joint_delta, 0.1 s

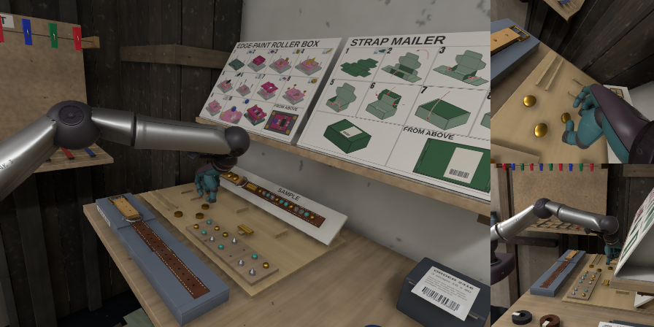R joints -6 59 -42 46 -108 -94 76, 685 13 38, -1 0 -100, 17 99 0, 16, tips 17 25 106, 17 69 108, 6 43 74, -10 40 66, -22 39 60. Torso joints 565. Base. Camera 207 -605 402, 69 66 -30, 71 -70 8

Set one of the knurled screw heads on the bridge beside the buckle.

R511529508472499492468501t500500500i500500500m500500500r500500500l500500500 B500500500
